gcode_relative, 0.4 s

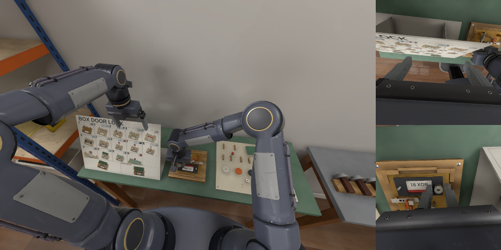R 372 101 912, 0 0 -100, -5 100 0, 25. L 404 300 1152, 0 0 -100, 0 -100 0, 110. Base. Camera 51 13 1589, 66 10 -74, 14 -99 0

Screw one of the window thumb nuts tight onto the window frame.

T1 G91 G1 X0.0 Y0.0 Z0.0 A0.0 B0.0 C-0.9 S0.0
